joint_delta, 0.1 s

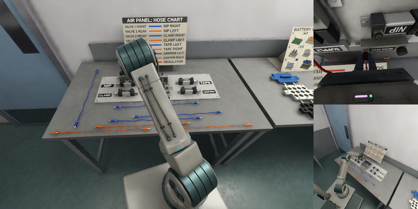R joints -17 47 -17 85 -21 12 43, 789 22 70, 64 -18 -75, 25 97 -2, 13. Torso joints 499. Base. Camera -3 127 656, 61 -19 -77, -30 -96 0

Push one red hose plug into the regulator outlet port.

R499499500499500502500511 B500500500
